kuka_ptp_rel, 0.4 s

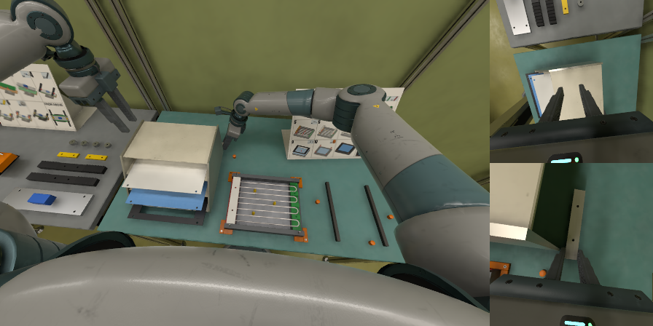R joints 80 5 -104 76 -89 52 -20, 617 154 18, 0 38 -93, 100 0 0, 30. L joints 85 72 -70 120 97 -105 -41, 474 420 266, 0 0 -100, 100 1 0, 40. Torso joints 776. Base. Head 6 57. Camera 125 10 638, 54 5 -84, 10 -100 0

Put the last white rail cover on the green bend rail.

R: PTP_REL {A1 2.79, A2 0.92, A3 1.23, A4 2.63, A5 1.22, A6 1.94, A7 1.45}
R: GRIP(21.8)
L: PTP_REL {A1 0.01, A2 0.03, A3 0.01, A4 0.09, A5 0.02, A6 0.00, A7 0.06}
